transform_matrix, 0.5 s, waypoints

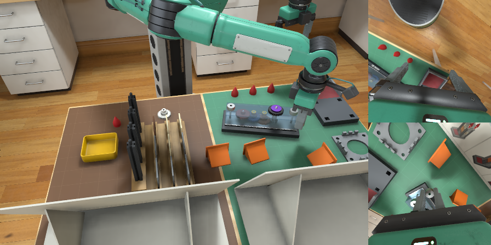R 725 41 82, 0 0 -100, 57 -82 0, 21. L 451 218 153, 0 0 -100, 0 100 0, 110. Camera 1158 -494 673, -67 29 -68, 43 90 -5
right matrix: 0.824 0.566 -0.002 0.725 0.566 -0.824 0.002 0.041 -0.001 -0.003 -1.000 0.082; gripper: 0.021
left matrix: -1.000 -0.001 -0.003 0.451 -0.001 1.000 -0.001 0.218 0.003 -0.001 -1.000 0.153; gripper: 0.110

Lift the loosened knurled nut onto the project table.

right matrix: 0.996 -0.084 0.000 0.737 -0.084 -0.996 -0.005 0.044 0.000 0.005 -1.000 0.052; gripper: 0.000
left matrix: -1.000 -0.001 -0.002 0.451 -0.001 1.000 0.000 0.218 0.002 0.000 -1.000 0.153
